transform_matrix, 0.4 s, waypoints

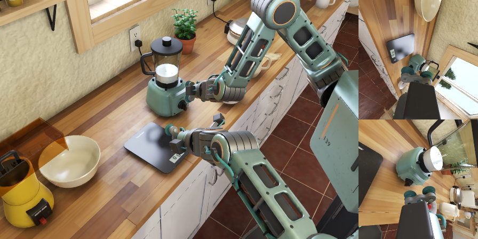R 487 -404 173, 32 -74 -60, -9 -65 75, 40. L 587 -100 263, 41 -71 -58, 30 -49 82, 40. Camera 670 492 908, -12 -71 -69, -99 14 2
right matrix: 0.943 -0.088 0.321 0.487 0.189 -0.651 -0.735 -0.404 0.274 0.754 -0.597 0.173; gripper: 0.040
left matrix: 0.861 0.299 0.411 0.587 0.508 -0.491 -0.707 -0.100 -0.010 0.818 -0.575 0.263; gripper: 0.040

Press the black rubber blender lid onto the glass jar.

right matrix: 0.938 0.094 0.334 0.460 0.345 -0.342 -0.874 -0.401 0.032 0.935 -0.353 0.108
